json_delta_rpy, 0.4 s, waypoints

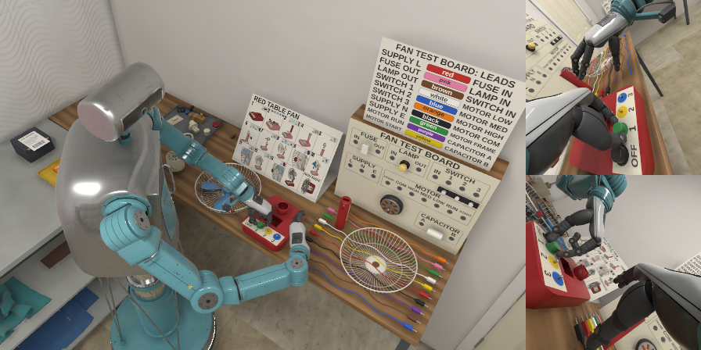R 569 -67 93, 40 59 -70, 1 76 65, 96, tips 15 -12 123, 21 106 124, 4 106 125. L 439 19 55, 0 0 -100, -95 31 0, 10, tips 15 -29 125, 15 -66 125, 6 -43 74. Base. Camera 265 -932 1281, 13 69 -71, 99 -16 2

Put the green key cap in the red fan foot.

{"right": {"position": {"x": 0.0, "y": 0.0, "z": -0.1}, "thumb": {"thumb_x": -0.1, "thumb_y": 0.1, "thumb_z": 0.0}, "index": {"index_x": 0.0, "index_y": -0.1, "index_z": 0.0}}, "left": {"position": {"x": 0.3, "y": -0.1, "z": -0.8}, "grip": 0.00, "thumb": {"thumb_x": 0.9, "thumb_y": -8.9, "thumb_z": -1.9}, "index": {"index_x": 0.9, "index_y": 8.1, "index_z": -1.8}, "middle": {"middle_x": 0.0, "middle_y": 0.0, "middle_z": -3.0}}}
